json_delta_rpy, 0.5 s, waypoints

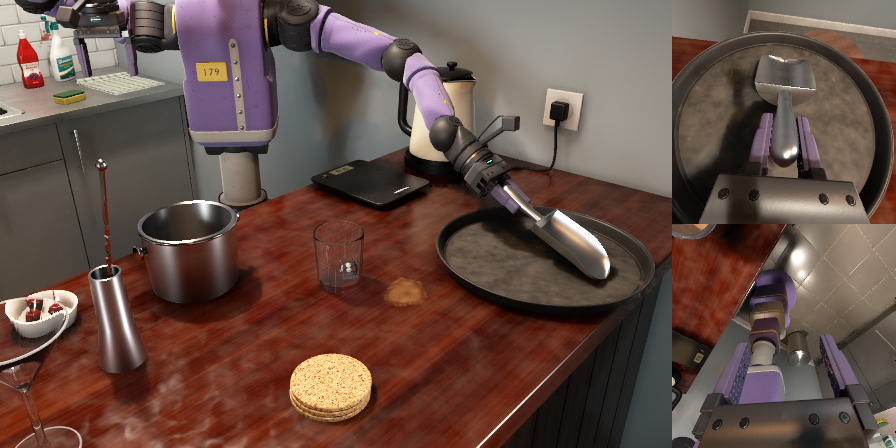R 341 -142 1262, 0 0 -100, 0 -100 0, 68. L 434 545 1040, 63 60 -50, 69 -72 -1, 22. Camera 1366 245 1466, -90 -1 -44, 0 100 -2

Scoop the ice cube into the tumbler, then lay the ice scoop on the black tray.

{"right": {"position": {"x": -0.2, "y": 1.0, "z": -0.1}}, "left": {"position": {"x": -14.0, "y": -12.0, "z": -52.0}, "rotation": {"roll": -0.3, "pitch": 0.3, "yaw": 0.0}, "grip": 0.00}}
